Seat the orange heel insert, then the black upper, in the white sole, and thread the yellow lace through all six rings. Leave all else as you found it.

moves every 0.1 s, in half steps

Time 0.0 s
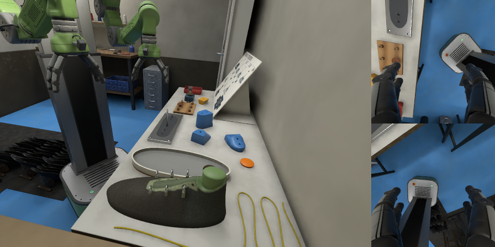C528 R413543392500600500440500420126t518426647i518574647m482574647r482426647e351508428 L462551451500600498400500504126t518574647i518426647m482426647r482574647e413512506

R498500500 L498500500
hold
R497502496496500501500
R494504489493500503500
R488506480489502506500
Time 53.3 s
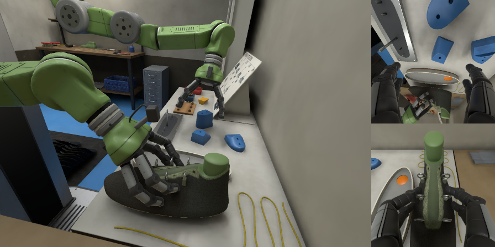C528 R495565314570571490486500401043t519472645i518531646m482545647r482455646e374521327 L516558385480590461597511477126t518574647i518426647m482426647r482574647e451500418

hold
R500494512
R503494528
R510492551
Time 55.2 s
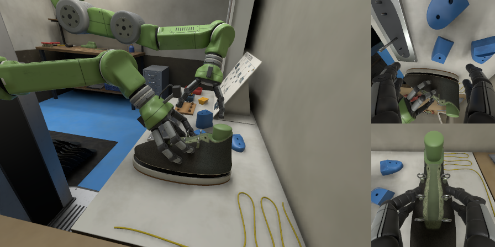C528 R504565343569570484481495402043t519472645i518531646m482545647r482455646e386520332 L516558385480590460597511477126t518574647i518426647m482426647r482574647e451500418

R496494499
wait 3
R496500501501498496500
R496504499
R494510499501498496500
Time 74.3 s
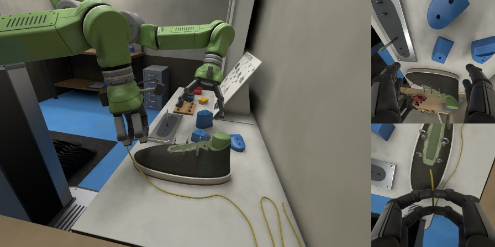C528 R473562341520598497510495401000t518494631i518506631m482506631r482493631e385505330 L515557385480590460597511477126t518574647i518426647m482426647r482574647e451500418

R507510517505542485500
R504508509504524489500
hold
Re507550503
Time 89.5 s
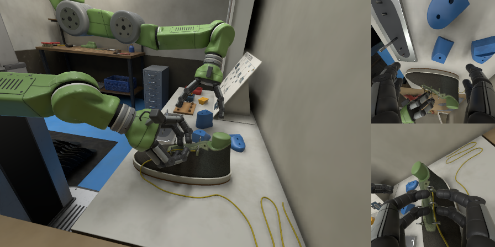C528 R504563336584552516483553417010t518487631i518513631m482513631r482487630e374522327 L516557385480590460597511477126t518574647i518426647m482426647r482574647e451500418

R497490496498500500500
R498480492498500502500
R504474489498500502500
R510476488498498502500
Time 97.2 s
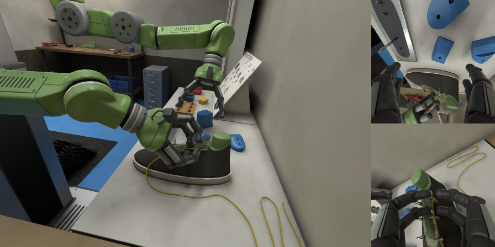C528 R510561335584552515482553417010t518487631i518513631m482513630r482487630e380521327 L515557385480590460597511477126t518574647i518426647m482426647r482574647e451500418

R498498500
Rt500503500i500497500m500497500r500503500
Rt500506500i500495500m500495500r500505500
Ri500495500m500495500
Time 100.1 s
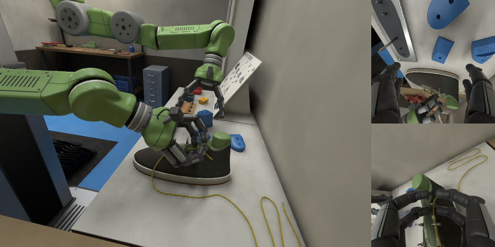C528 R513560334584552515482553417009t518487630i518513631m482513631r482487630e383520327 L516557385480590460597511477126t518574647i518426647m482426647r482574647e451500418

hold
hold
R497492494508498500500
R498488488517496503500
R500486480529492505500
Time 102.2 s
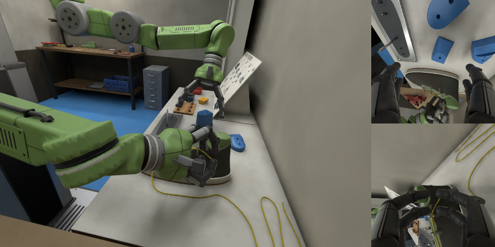C528 R517560328576539552489586451010t518487630i518513631m482513631r482487630e397522319 L515557385480590461597511477126t518574647i518426647m482426647r482574647e451500418

R503508516
R501508518
R501508518
R501506516
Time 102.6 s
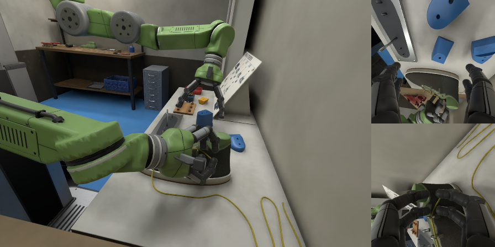C528 R518562332576539552489586451010t518487630i518513631m482513631r482487630e397522320 L516557385480590461597511477126t518574647i518426647m482426647r482574647e451500418

R500506512
R497502507
R497502505
Rr500500501
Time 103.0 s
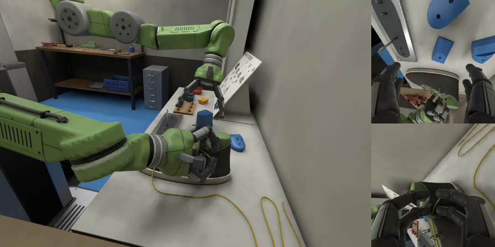C528 R518563333576539552489587451010t518487630i518513631m482513630r482487630e397523321 L515557385480590461597511477126t518574647i518426647m482426647r482574647e451500418

Rt500503500i500497500m500497500r500502501
Rt500505500i500495500m500495500r500504501
Rt500505500i500495500
Rt500504500i500495500m500495500r500504501
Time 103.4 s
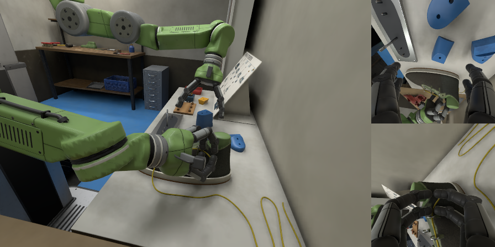C528 R518563333576539552489587451001t518491630i518509631m482509631r482490630e397523321 L515557385480590461597511477126t518574647i518426647m482426647r482574647e451500418

Rt500504500i500495500m500495500r500504501
Rt500504500i500495500m500495500r500505500
R500498500500502498500t500504500i500494500m500494500r500505500
R503494495495506497500t500505500i500494499m500494499r500506500
R508488490489510496500t500506499i500494498m500498499r500501499
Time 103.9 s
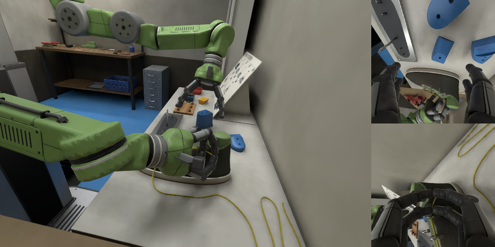C528 R519563333577539550489586450000t518494632i518506633m482506633r482492632e397523321 L515557385480590461597511477126t518574647i518426647m482426647r482574647e451500418

R515476485482514493500t500502498i500495497m500495497r500504498
R516466479478518490500t500505496i500490494m500491495r500508495
R519456474473520489500t500507494i500486491m500487492r500512493
R523448469469520490500t500509494i500485490m500486491r500514492
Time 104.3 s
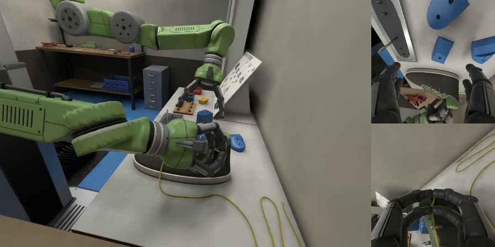C528 R523557328585540535488578439000t518495632i518505633m482505632r482492632e394521323 L516557385480590460597511477126t518574647i518426647m482426647r482574647e451500418

R525442469469520488500t500509494
R525442471469520488500
R527436468471520485500r500513492
R530428466473518485500
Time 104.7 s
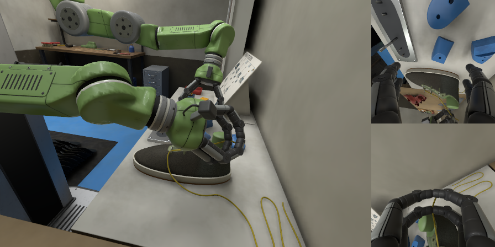C528 R529544321592537513485564425000t518495632i518505633m482505632r482493632e395518324 L516557385480590460597511477126t518574647i518426647m482426647r482574647e451500418

R531422461477516484500
R535414459480516481500
R537412458482514481500
R537410458482514481500
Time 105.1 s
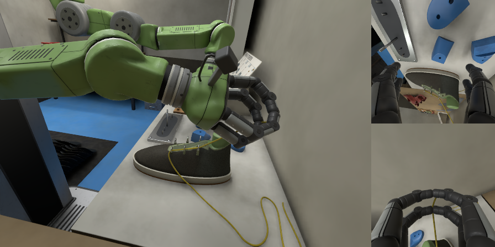C528 R537527312596526499484554418000t518495632i518505633m482505632r482493632e399514324 L516557385480590460597511477126t518574647i518426647m482426647r482574647e451500418

R537412458482516481500
R537412458482514481500
R530424464485512485500
R523440471488510488500
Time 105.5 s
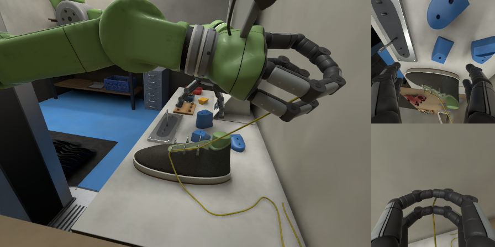C528 R545509303598513487482546413000t518495632i518505633m482505632r482493632e407510322 L516557385480590461597511477126t518574647i518426647m482426647r482574647e451500418

R511466484493506493500
hold
hold
hold
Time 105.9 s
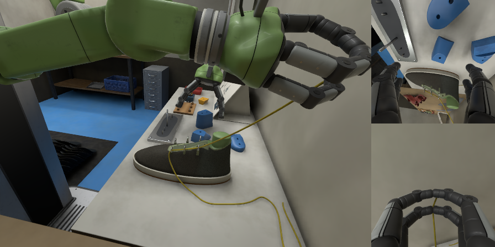C528 R546505301598510484481544412000t518495632i518505633m482505632r482493632e409509322 L515557385480590460597511477126t518574647i518426647m482426647r482574647e451500418

hold
hold
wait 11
R483506507499500504500
R466516515496498509500
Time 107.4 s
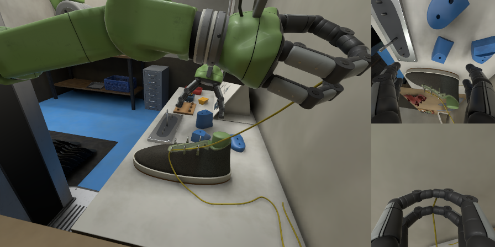C528 R546505302598511484481543412000t518495632i518505633m482505632r482493632e408509322 L516558385480590461597511477126t518574647i518426647m482426647r482574647e451500418

R439530524493494518500
R421540532490492524500
R408548538488490531500
R404552541488490533500e429510514
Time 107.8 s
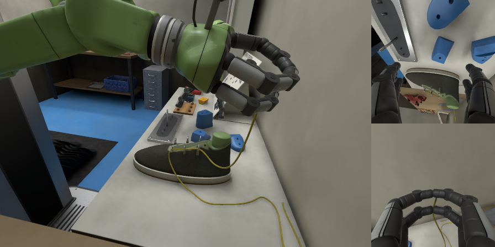C528 R531514308596526488479534408000t518495632i518505633m482505632r482493632e394511325 L515557385480590460597511477126t518574647i518426647m482426647r482574647e451500418

R402554541488490533500
R402556543488490533500
R404558543490492531500
R407564544491494528500
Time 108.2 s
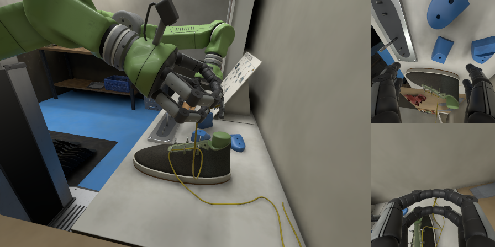C528 R510526317589545490479521405000t518495632i518505633m482505632r482493632e378511327 L516557385480590460597511477126t518574647i518426647m482426647r482574647e451500418

R408566542491496526500
R411568544490496524500
R415566545490496522500
R424564549492498520500
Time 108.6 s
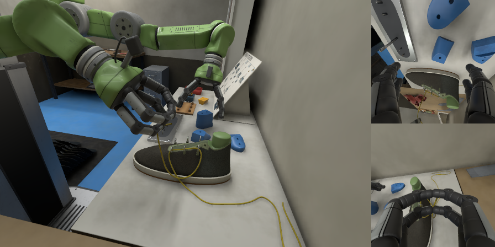C528 R491540326580559489479510403000t518495632i518505633m482505633r482493632e364511327 L515557385480590460597511477126t518574647i518426647m482426647r482574647e451500418

R440558558493498518500
R456552566492498514500
R468546569494500509500
R479540571495500507500
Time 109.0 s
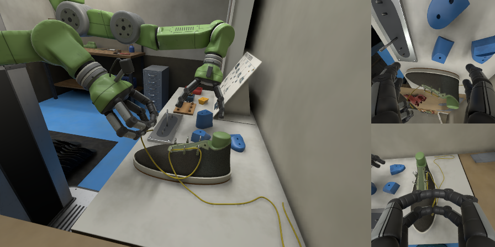C528 R481552338574566486479503402000t518495632i518505633m482505633r482493632e361511324 L515557385480590461597511477126t518574647i518426647m482426647r482574647e451500418

R489536569495500505500
R498530562496498501500
R509522545497498496500
R517516527499500494500
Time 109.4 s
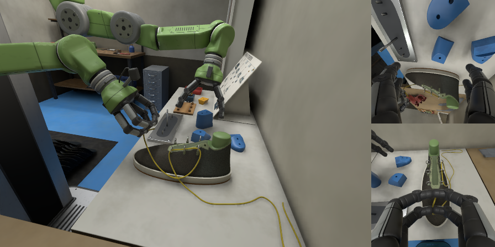C528 R481558351573566484479499402000t518495632i518505633m482505633r482493632e367514325 L516557385480590461597511477126t518574647i518426647m482426647r482574647e451501418

R524508510500500492500
R524504497498500492500
R519502492
R513500493499498496500
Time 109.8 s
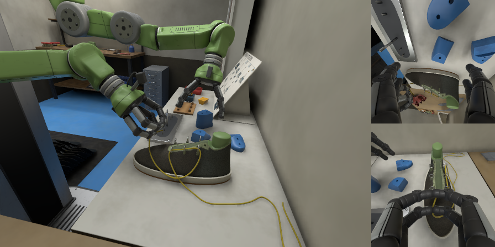C528 R486560352576562483479500402000t518495632i518505633m482505633r482493632e370516327 L516557385480590460597511477126t518574647i518426647m482426647r482574647e451501418

R506500497
hold
hold
hold
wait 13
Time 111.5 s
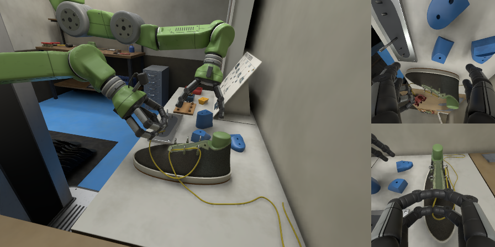C528 R487560351577562484480500402000t518495632i518505633m482505633r482493632e370516327 L516557385480590460597511477126t518574647i518426647m482426647r482574647e451501418

R502504500501496506500
R506510501504492509500
R511512502505488513500
R511514504505484515500
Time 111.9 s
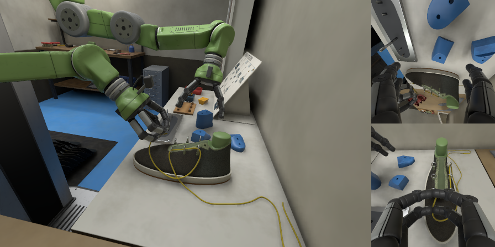C528 R489562352573568490486501401000t518495632i518505633m482505633r482493632e372516328 L515557385480590460597511477126t518574647i518426647m482426647r482574647e451501418

R513514502507484517500e522506508 Le502498500
R513516502508484519500e526506507
R511512502505486515500e528500507
R508508500504488511500e523494506
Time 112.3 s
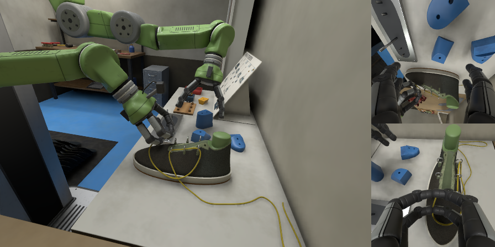C528 R492566353565576500496504400000t518495632i518505633m482505633r482493632e377516329 L516557385480590460597511477126t518574647i518426647m482426647r482574647e451500418

R502506500e515498503
Re506500501
hold
R498498500500500500500
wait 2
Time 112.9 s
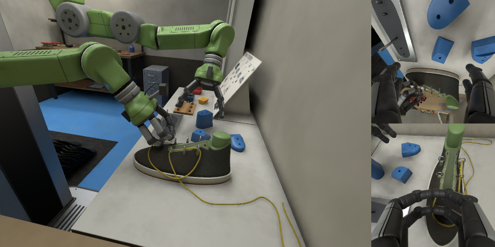C528 R492567353563577502498504400000t518495632i518505633m482505633r482493632e378516329 L516557385480590460597511477126t518574647i518426647m482426647r482574647e451500418

hold
hold
R498498500
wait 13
R504502497500496500500
R509504496500494498500
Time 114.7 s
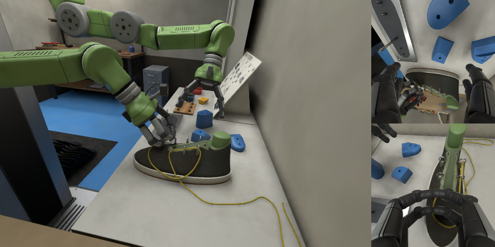C528 R493567353563577503500504400000t518495632i518505633m482505633r482493632e378516329 L515557385480590460597511477126t518574647i518426647m482426647r482574647e451500418

R513502493500494498500
R513498493
R515492493
R515490493
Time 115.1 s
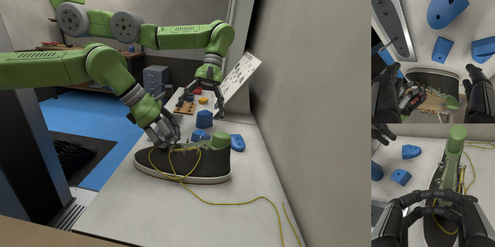C528 R496567352564577504502504400000t518495632i518505633m482505633r482493632e381516330 L516557385480590460597511477126t518574647i518426647m482426647r482574647e451500418

R517490493
R515492493
hold
hold
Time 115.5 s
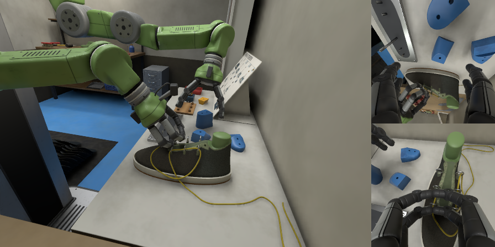C528 R499566350564577504502504400000t518495632i518505633m482505633r482493632e383516330 L515557385480590460597511477126t518574647i518426647m482426647r482574647e451500418

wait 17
Rt500506495i500489492m500489492r500511493
Rt500500497i500497495m500497495r500503496
Rt500494499i500506498m500505498r500496498
Rt501493500i500508499m500507499r500495499
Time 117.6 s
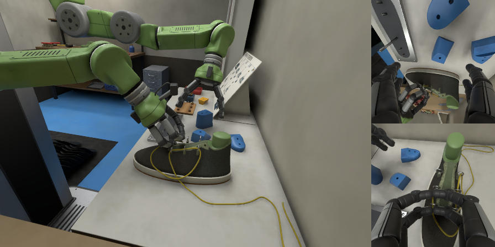C528 R499565350564577504502504400000t518492630i518506631m482507631r482492630e383516330 L516557385480590460597511477126t518574647i518426647m482426647r482574647e451500418

Rm500507499r500494500
Rm500507500
Rm500507501r500499500
R500500498
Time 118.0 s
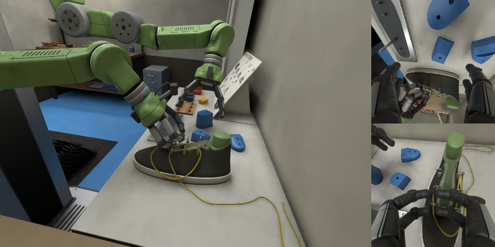C528 R499565351564577504502504400010t519487631i518513631m482512629r482487630e383516330 L515557385480590460597511477126t518574647i518426647m482426647r482574647e451500418

Rm500505502
hold
hold
R498494502489506494500m500503502
R497488505475512485500
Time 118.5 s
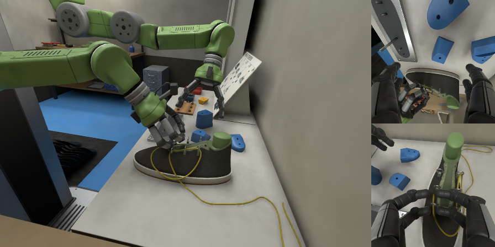C528 R499565351565576501500501400010t519487631i518513631m482515631r482487630e383516331 L516557385480590460597511477126t518574647i518426647m482426647r482574647e451500418

R498482509463518477500m500500501
R498478511458522473500m500497500
R508478511465520476500m500497499
R518484507472514481500
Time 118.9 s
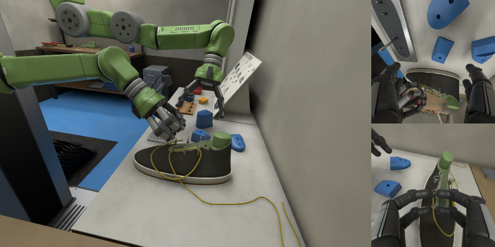C528 R500561352575561473485476404010t519487631i518513631m482514631r482487630e384519334 L515557385480590461597511477126t518574647i518426647m482426647r482574647e451500418

R524498497484508489500
R523508494
R513514491
R501516494t500503500i500497500m500497500r500502501
